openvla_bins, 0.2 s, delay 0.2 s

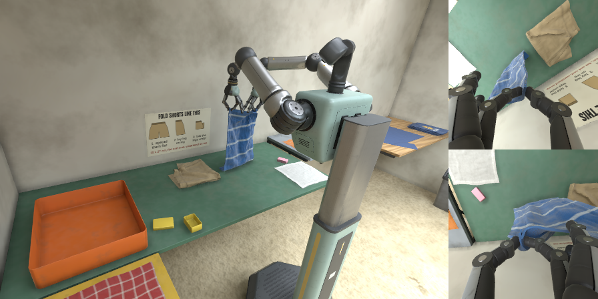R 209 -272 1607, -10 88 46, -84 17 -51, 2, tips 0 -13 143, 23 78 145, 0 7 143, -23 83 144. L 38 -254 1494, -7 89 45, -98 -15 13, 0, tips 0 10 144, 23 -77 146, 0 -7 145, -23 -77 145. Base. Camera 830, 7 -91 -42

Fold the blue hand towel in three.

135 150 124 127 129 126 0 128 128 128 128 128 128 128 128 128 128 128 128 134 149 124 126 129 130 0 128 128 128 128 128 128 128 128 128 128 128 128 128 128 128
